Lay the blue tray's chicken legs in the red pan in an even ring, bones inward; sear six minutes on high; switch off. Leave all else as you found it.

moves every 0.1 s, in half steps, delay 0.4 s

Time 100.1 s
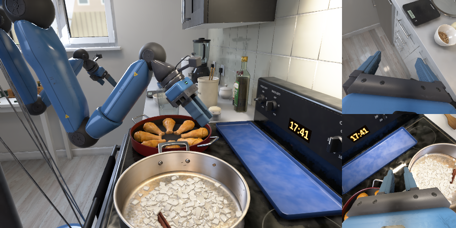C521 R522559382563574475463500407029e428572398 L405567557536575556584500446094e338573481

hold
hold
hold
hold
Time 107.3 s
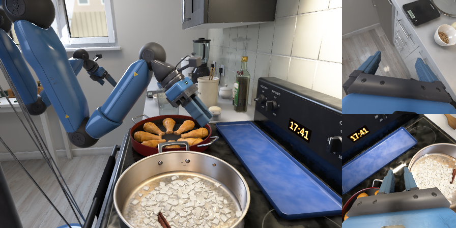C521 R522559382563574475463500407029e428572398 L405567557536575556584500446094e338573481

hold
hold
hold
hold
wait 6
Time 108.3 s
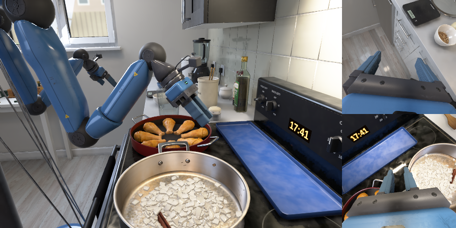C521 R522559382563574475463500407029e428572398 L405567557536575556584500446094e338573481

hold
hold
hold
hold
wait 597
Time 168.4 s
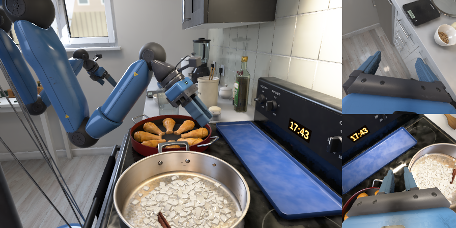C521 R522559382563574475463500407029e428572398 L405567557536575556584500446094e338573481

hold
hold
hold
hold
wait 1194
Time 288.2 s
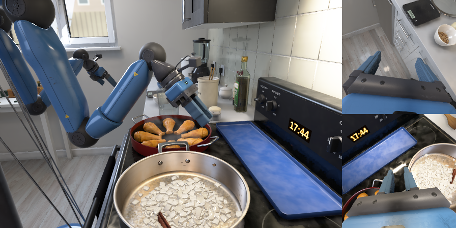C521 R522559382563574475463500407029e428572398 L405567557536575556584500446094e338573481

hold
hold
hold
hold
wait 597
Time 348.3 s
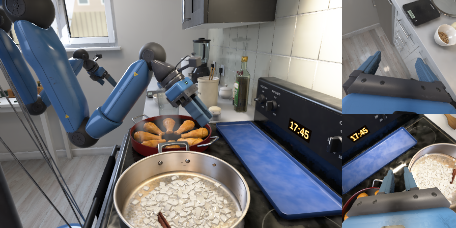C521 R522559382563574475463500407029e428572398 L405567557536575556584500446094e338573481

hold
hold
hold
hold
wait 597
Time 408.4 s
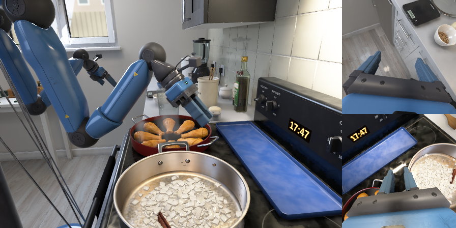C521 R522559382563574475463500407029e428572398 L405567557536575556584500446094e338573481

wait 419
R515502519507496495500
R531506540514494490500
R546508558523492486500
R554508571528490483500
R558508578530490483500
R558508578532490484500
R558508578532490484500
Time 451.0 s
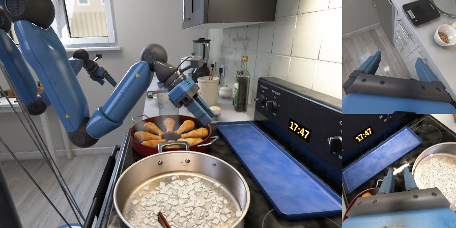C521 R525560386566573480465506407029e428572398 L405567557536575556584500446094e338573481

R558506578534490484500
R558506580534490484500
R558506580533490486500
R558506580533492486500
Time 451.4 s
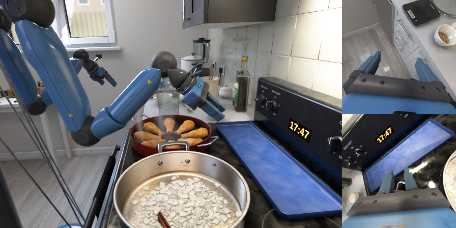C521 R538562402575566500474530408029e430571399 L405567557536575556584500446094e338573481

R558506578535492488500
R558506578535492488500
R558506578534492490500
R556506578536494493500
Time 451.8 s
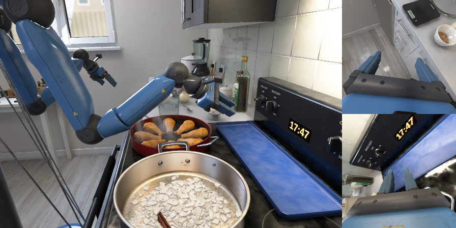C521 R551564420581555521484554417029e434570401 L405567557536575556584500446094e338573481

R556506578536494493500
R556506578536494493500
R555506576536494495500
R547504564529496497500
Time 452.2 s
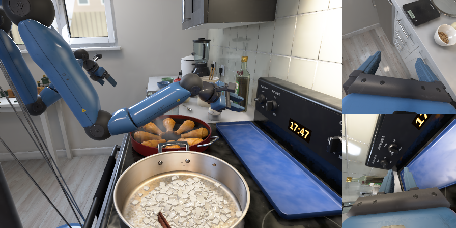C521 R564566437583541538494574434029e440568403 L405567557536575556584500446094e338573481

R536502548523496498500
R520500524513498498500
hold
hold
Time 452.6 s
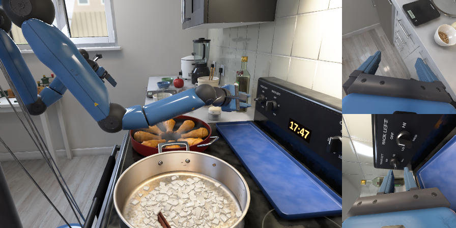C521 R576567454582525551500590456029e450563407 L405567557536575556584500446094e338573481

R498500500
R502500502
R511502508
R520504514500498500500
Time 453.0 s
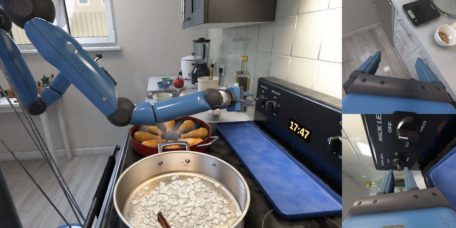C521 R581568460582519554501594466029e455560410 L405567557536575556584500446094e338573481

R523504517
R523504519500498500500
R521504518
R520504514
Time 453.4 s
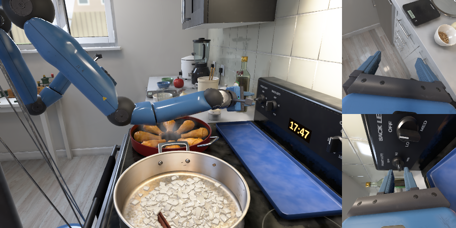C521 R582568461582519554501594466029e456559410 L405567557536575556584500446094e338573481

R513502509
hold
hold
R500500498500500500471
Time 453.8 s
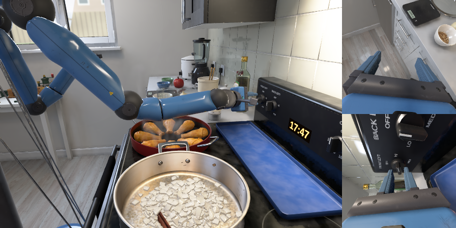C521 R587569465581519556502594466029e462555412 L405567557536575556584500446094e338573481

hold
hold
hold
hold
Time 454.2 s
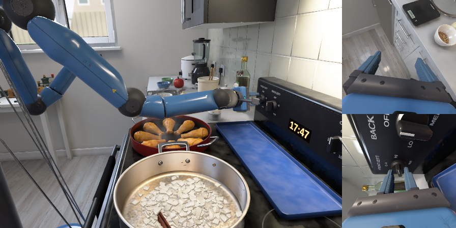C521 R589569466581519556502594466029e464553413 L405567557536575556584500446094e338573481

hold
hold
R498498500492500500500
R498498500484500499500
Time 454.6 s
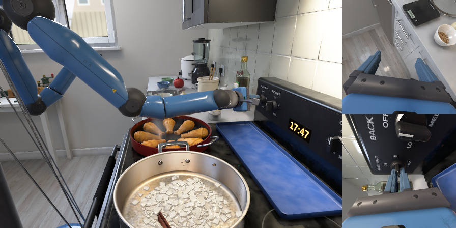C521 R589570466581519556502594466011e464553413 L405567557536575556584500446094e338573481

R498498502476498499500
R498500502468498498500
R498500500466498498500
R498500500466498498500
R498500500465498500500
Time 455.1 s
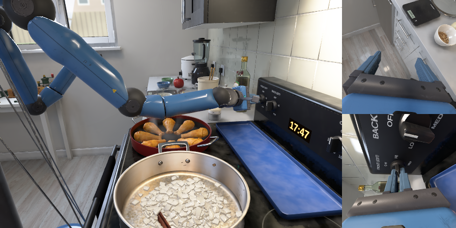C521 R589570466581523554502591458011e464553413 L405567557536575556584500446094e338573481

R498500500464500499500
R498500500465500500500
R498500500465498500500
R498500500465500500500
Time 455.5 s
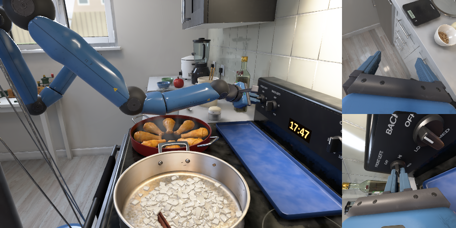C521 R589570466582535546504576436011e464552415 L405567557536575556584500446094e338573481

R498500500465500500500
R498500498465500500500
R498500498465500500500
R498500498465500500500
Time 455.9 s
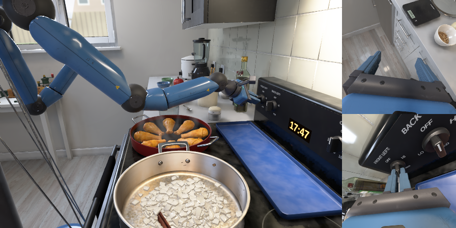C521 R589570465582544535505556418011e465551418 L405567557536575556584500446094e338573481

R498500498465500500500
R498500498465500500500
R498500498465500500500
R498500498471500501500
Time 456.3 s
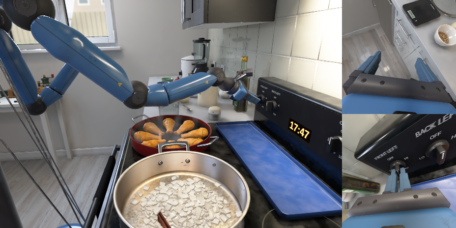C521 R589571465583551522506533406011e466549422 L405567557536575556584500446094e338573481

R498500498479500502500
R498500500489500502500
hold
hold
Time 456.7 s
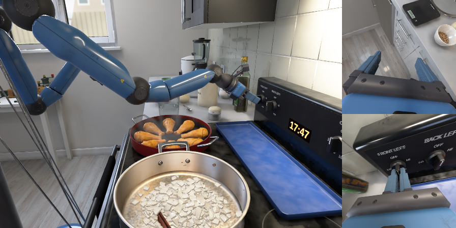C521 R589571465584553509506507400011e467546426 L405567557536575556584500446094e338573481

hold
R498500500500500502518
hold
hold
hold
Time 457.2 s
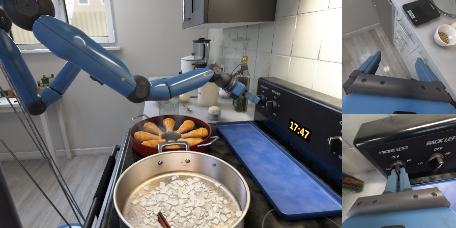C521 R589571465584553505506500400011e467545427 L405567557536575556584500446094e338573481

hold
hold
R490492498
R472482497
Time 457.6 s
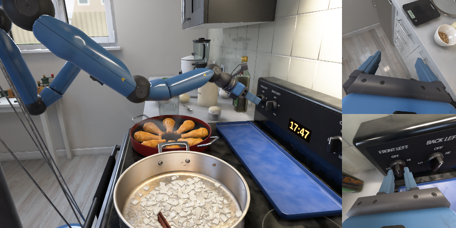C521 R589571464584554505506500400029e467545427 L405567557536575556584500446094e338573481

R456476486500502502500
R446476463499506504500
R440482440501510506500
R436490421500512508500
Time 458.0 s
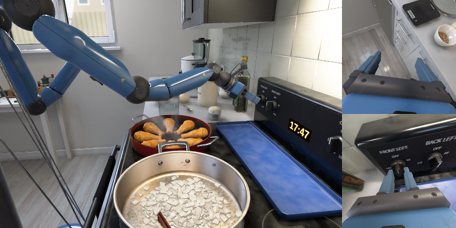C521 R587570464584554505506500400029e467546427 L405567557536575556584500446094e338573481

R434492408500514508540
R434494406500516508540
R434494406500516510540
R434492406500514510540
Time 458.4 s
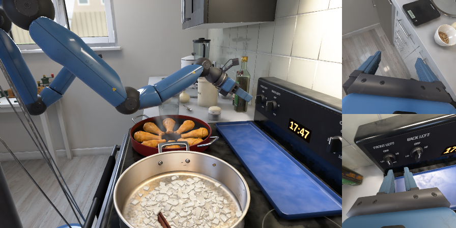C521 R575565455582557501501500400029e459554423 L405567557536575556584500446094e338573481

R434492406500514508538
R434494406500516508500
R434492408500516510500
R434492406500516510500
